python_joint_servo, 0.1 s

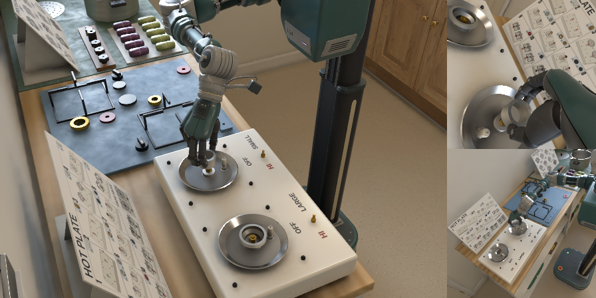R joints 84 0 -86 90 55 -71 56, 500 248 1003, -1 0 -100, 80 60 -1, 37, tips 15 20 124, 24 71 125, 7 72 125, -10 42 56, -22 42 51. Torso joints 712. Base. Camera 829 1064 1767, -32 -69 -65, -90 43 -2
arm.servo_j([1.474, 0.001, -1.507, 1.562, 0.956, -1.245, 0.977])
arm.gripper.move(0.037)
arm.move_thumb(0.015, 0.020, 0.124)
arm.move_index(0.024, 0.071, 0.125)
arm.move_middle(0.007, 0.072, 0.125)
arm.move_ring(-0.010, 0.042, 0.056)
arm.move_little(-0.022, 0.042, 0.051)
torso.move(0.712)
base.move(0.000, 0.000, 0.000)

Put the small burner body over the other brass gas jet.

arm.servo_j([1.470, 0.004, -1.509, 1.568, 0.950, -1.245, 0.981])
arm.gripper.move(0.022)
arm.move_thumb(0.016, 0.035, 0.121)
arm.move_index(0.023, 0.064, 0.124)
arm.move_middle(0.006, 0.066, 0.123)
arm.move_ring(-0.011, 0.042, 0.057)
arm.move_little(-0.021, 0.041, 0.052)
